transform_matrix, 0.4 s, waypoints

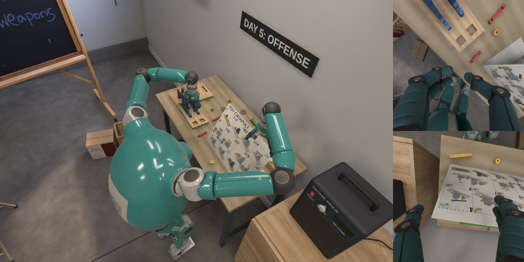R 453 -239 298, 0 0 -100, 0 100 0, 126, tips 0 -75 146, 12 74 147, -12 74 147. L 411 250 210, -1 3 -100, 55 -83 -3, 21, tips 0 19 145, 12 -18 147, -12 -19 147. Base. Camera -229 -595 1204, 41 52 -75, 78 -63 -1
right matrix: -1.000 -0.001 -0.004 0.453 -0.001 1.000 0.003 -0.239 0.004 0.003 -1.000 0.298; gripper: 0.126; thumb: 0.000 -0.075 0.146; index: 0.012 0.074 0.147; middle: -0.012 0.074 0.147
left matrix: 0.835 0.550 -0.014 0.411 0.550 -0.834 0.027 0.250 0.003 -0.031 -1.000 0.210; gripper: 0.021; thumb: 0.000 0.019 0.145; index: 0.012 -0.018 0.147; middle: -0.012 -0.019 0.147
base: 0.000 0.000 0.000

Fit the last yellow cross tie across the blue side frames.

right matrix: -1.000 -0.001 -0.003 0.453 -0.001 1.000 0.004 -0.239 0.003 0.004 -1.000 0.299
left matrix: 0.624 0.781 -0.018 0.382 0.781 -0.624 0.014 0.108 -0.001 -0.023 -1.000 0.170; gripper: 0.020; index: 0.012 -0.019 0.147
